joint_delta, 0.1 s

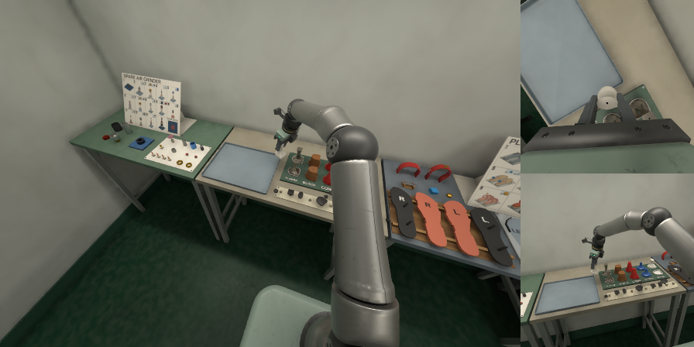R joints -14 54 16 60 -3 55 -40, 691 309 123, 12 25 -96, 90 -44 0, 34. Torso joints 539. Base. Camera 7 175 706, 63 22 -75, 33 -94 0

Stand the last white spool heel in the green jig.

R562454522549507520426466 B500500500
